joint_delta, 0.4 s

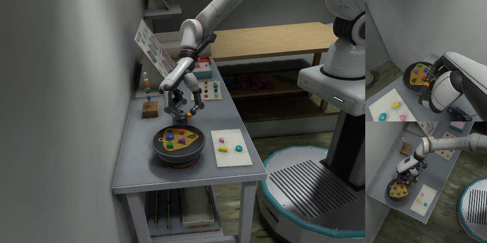R joints 13 36 93 50 50 -70, 729 38 105, -12 51 -85, 99 16 -4, 3, tips 25 49 154, 26 82 156, 9 64 90, -14 61 80, -32 60 72. Torso joints 481. Base. Camera 961 698 540, -25 -80 -54, -94 34 -7

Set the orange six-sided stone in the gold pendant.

R482583371471490574497t500506498i501494498m500500500r500500500l501500500 B500500500
